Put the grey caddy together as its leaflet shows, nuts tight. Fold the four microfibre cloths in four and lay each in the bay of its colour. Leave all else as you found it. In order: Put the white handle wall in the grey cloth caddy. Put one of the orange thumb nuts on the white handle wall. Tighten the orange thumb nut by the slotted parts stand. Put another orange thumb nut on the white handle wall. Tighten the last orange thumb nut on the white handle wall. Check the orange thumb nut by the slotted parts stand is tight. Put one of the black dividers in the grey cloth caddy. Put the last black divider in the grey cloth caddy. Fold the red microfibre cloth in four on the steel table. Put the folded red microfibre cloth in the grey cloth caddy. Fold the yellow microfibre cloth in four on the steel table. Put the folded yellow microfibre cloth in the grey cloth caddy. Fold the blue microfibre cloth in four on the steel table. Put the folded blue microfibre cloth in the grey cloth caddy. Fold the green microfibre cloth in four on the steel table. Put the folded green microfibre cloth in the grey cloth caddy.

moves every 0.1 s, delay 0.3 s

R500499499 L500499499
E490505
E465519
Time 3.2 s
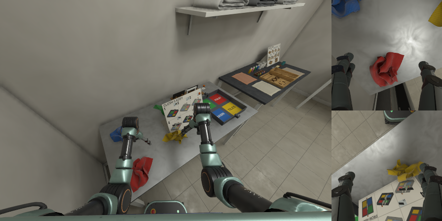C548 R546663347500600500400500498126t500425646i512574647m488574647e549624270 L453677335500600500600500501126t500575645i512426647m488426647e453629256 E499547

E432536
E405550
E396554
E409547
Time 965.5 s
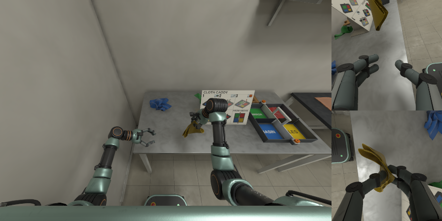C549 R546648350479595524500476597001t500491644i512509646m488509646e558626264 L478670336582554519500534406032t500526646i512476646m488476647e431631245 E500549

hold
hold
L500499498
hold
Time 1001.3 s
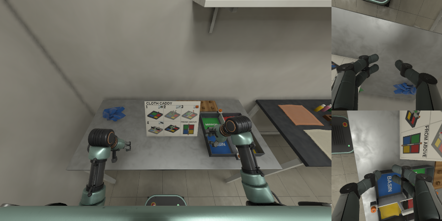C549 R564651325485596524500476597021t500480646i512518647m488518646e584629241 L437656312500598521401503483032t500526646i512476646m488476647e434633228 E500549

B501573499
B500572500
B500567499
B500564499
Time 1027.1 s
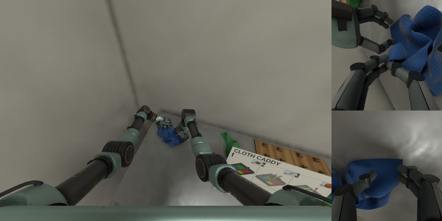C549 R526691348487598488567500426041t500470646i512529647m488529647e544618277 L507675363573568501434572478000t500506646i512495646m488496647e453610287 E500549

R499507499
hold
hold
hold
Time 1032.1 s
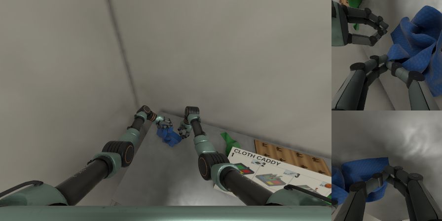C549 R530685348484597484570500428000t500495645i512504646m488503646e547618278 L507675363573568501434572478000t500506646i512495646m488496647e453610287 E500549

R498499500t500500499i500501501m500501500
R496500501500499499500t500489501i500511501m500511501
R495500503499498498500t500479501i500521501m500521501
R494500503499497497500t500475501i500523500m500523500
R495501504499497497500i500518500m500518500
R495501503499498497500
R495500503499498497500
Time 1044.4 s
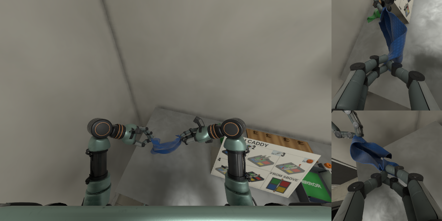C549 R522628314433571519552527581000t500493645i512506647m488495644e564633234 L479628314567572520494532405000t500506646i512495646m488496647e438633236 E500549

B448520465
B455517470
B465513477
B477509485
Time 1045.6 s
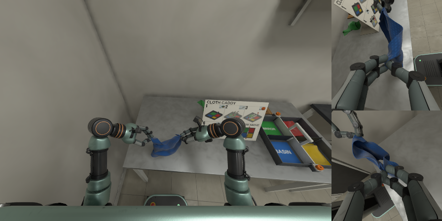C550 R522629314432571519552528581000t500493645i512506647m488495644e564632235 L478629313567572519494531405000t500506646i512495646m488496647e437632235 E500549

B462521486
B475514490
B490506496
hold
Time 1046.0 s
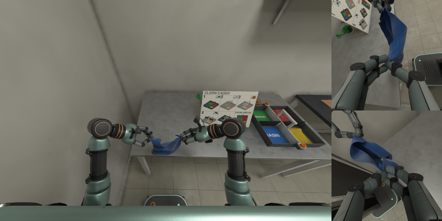C549 R523628316433571520552527581000t500493645i512506647m488495644e565633239 L479628316567571520494532406000t500506646i512495646m488496647e439633240 E500549

hold
hold
hold
hold
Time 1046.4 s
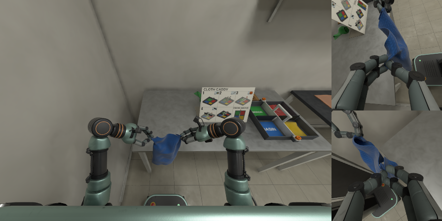C549 R522629315433571519552527581000t500493645i512506647m488495644e566633240 L479628315567571520494532405000t500506646i512495646m488496647e439633239 E500549

R501499496502498499500 L495499496498498499500
R504501498504495498500 L493501497496495499500
R505502498505494498500 L491502498494494499500
R505501498506494499500 L491501497494494498500
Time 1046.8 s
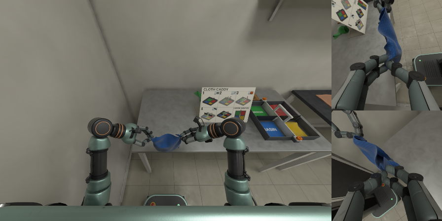C549 R522628315433571519552527581000t500493645i512506647m488495644e566633239 L479628315567571520494532405000t500506646i512495646m488496647e437633239 E500549

R505500497506494499500 L491501497495494498500
R505500496505494498500 L491501496495495498500
R503500497503496499500 L495500497497497499500
hold
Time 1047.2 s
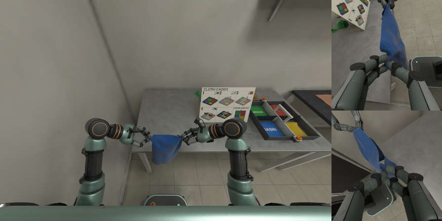C549 R524629314433572519546520587000t500493645i512506647m488495644e571632238 L475629314567572519503524403000t500506646i512495646m488496647e428632237 E500549

hold
L500499499
hold
R500499498
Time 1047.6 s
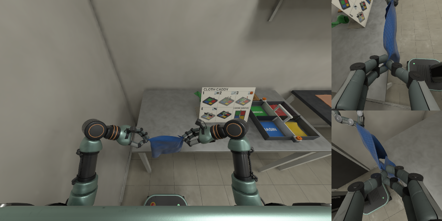C549 R525630314433572519542516589000t500493645i512506647m488495644e573632238 L473630314567572520507520402000t500506645i512495647m488496647e425632237 E500549

hold
hold
hold
hold
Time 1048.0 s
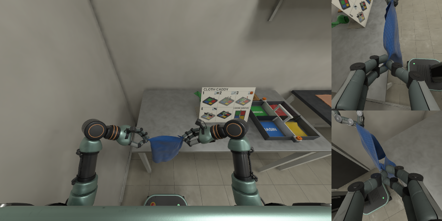C549 R525630314433572519542516589000t500493645i512506647m488495644e573632238 L473630313567572520507520402000t500506645i512495647m488496647e425632236 E500549

hold
hold
hold
hold
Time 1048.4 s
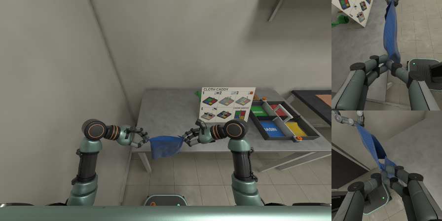C549 R525630314433572519542516589000t500493645i512506647m488495644e573632237 L473630313567572520507520402000t500506645i512495647m488496647e425632236 E500549

hold
Ri500491496
hold
hold
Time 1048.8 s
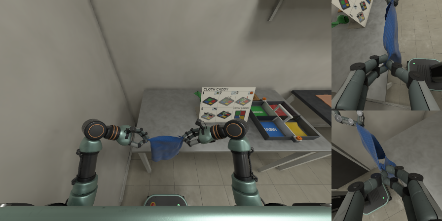C549 R525630314433572519542516589000t500493645i512506647m488495644e573632237 L473630313567572520507520402000t500506645i512495647m488496647e425632236 E500549

hold
hold
hold
hold
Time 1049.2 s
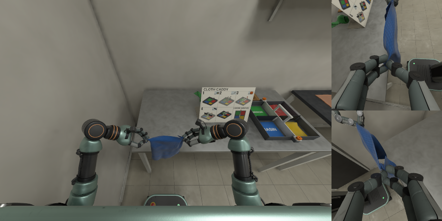C549 R525630314433572519542516589000t500493645i512506647m488495644e573632237 L473630313567572520507520402000t500506645i512495647m488496647e425632236 E500549

hold
hold
hold
hold
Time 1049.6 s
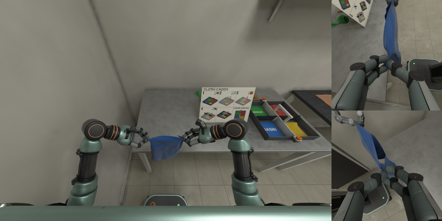C549 R525630314433572519542516589000t500493645i512506647m488495644e573632237 L473630313567572520507520402000t500506645i512495647m488496647e425632236 E500549

hold
hold
R500498502500501499500 L500499502
R500496515498503498500 L500497516499499502500
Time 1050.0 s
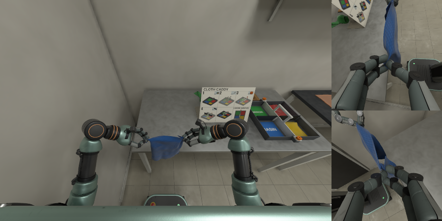C549 R525630314433572519542516589000t500493645i512506647m488495644e573632237 L473630313567572520507520402000t500506645i512495647m488496647e425632236 E500549

R500495530496506497500 L500496532499497504500
R500494541495507496500 L500495542498497505500
R501494542495508496500 L500496542498497505500
R500492540495508496500 L500494540499497505500
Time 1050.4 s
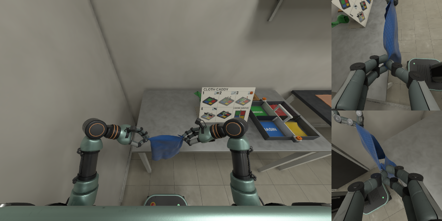C549 R525629319434573519545517588000t500493645i512506647m488495644e568632246 L473629318566573520507520402000t500506645i512495647m488496647e430632245 E500549

R500492538495508496500 L500494539499497506500
R500492538495508496500 L500494539499497506500
R501493539495508496500 L501494539499497505500
R500496535497507496500t500511495i500489495m500496498 L501498536499497505500
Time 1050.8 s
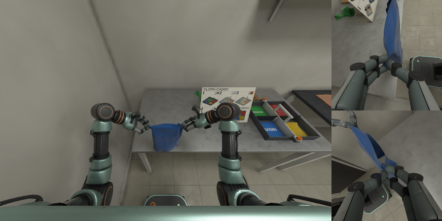C549 R525627335441578520555521581000t500493645i512506647m488495644e560628261 L473628335560578520510518402000t500506645i512495647m488496647e438628260 E500549

R500499531498507496500t500513493i500488494m500494497 L500501533500497505500
R499500528499507496500t500515492i500486493m500493496 L500502531501497505500
R500500527499507496500t500513493i500488494m500494497 L500501529502497505500
R500500528499507496500t500515492i500486493m500493496 L500502530502498505500
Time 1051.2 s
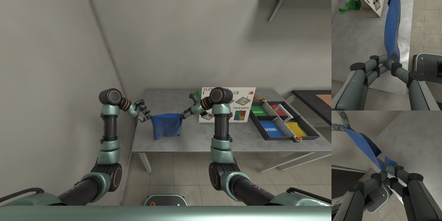C549 R525625350447582520564523574000t500493645i512506647m488495644e555621274 L473627351553582520512516402000t500506645i512495647m488496647e443622273 E500549

R500501529499506496500t500517491i500485492m500492495 L500502531501498505500
R500501529499506496500t500518490i500483492m500490495 L500503531501497505500
R500501529499507496500t500519489i500483491m500490494 L500502531501497506500
R499500528499507496500 L500502530501497506500
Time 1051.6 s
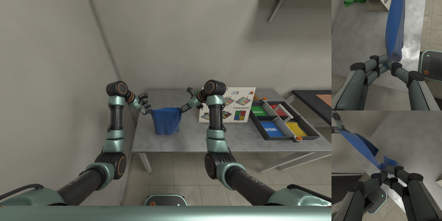C549 R525626363454586523572521567000t500493645i512505647m488495644e552616282 L473628364547585523514519403000t500506645i512495647m488496647e446616282 E500549

R499499526499506496500 L500501528501498505500
R500499516500504497500 L500501517
L499499506501499501500
R501499499t500517491i500485493m500492496
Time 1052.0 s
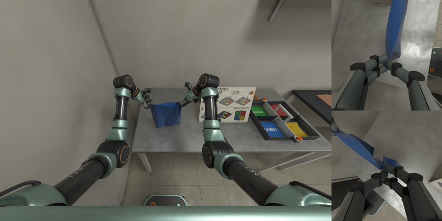C549 R525627375460589524578518560000t500494645i512505647m488494644e550609289 L473630377539589525516520403000t500506645i512495647m488496647e448608290 E500549

Rt500510495i500490495m500497498 L500498497
Rt500507497i500492497m500499499
Rm500498499
hold
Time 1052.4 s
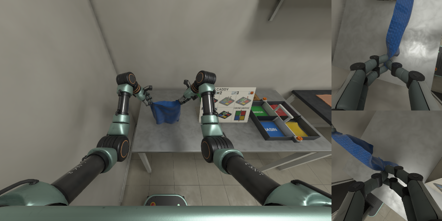C549 R525627378463589526580517558000t500495644i512504647m488494644e550608290 L473630380537589526517521404000t500506646i512495647m488496647e449607291 E500549

hold
L501499499
hold
hold
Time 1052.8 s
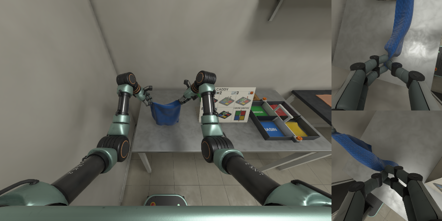C549 R525627378463589526580517558000t500494645i512504647m488496644e550608290 L473630380537589526517521404000t500506646i512495647m488496647e449607291 E500549

hold
hold
R499511494503499501500 L499510493503501499500
R499523488506498502500 L499522487507503499500
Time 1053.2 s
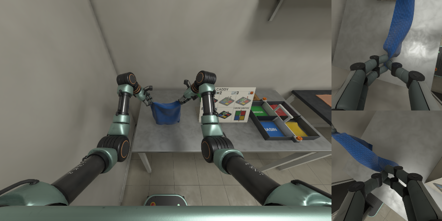C549 R525627378463589526580517558000t500494645i512504647m488496644e550608290 L473630380537589526517521404000t500506646i512495647m488496647e449607291 E500549

R500531483508497502500t500509495m500496498 L499529483508503499500
R500530483509497502500t500508496m500497499 L500527483509503498500
R501529483508498502500 L500525483508502498500
R501526483508498503500 L499524482508502497500
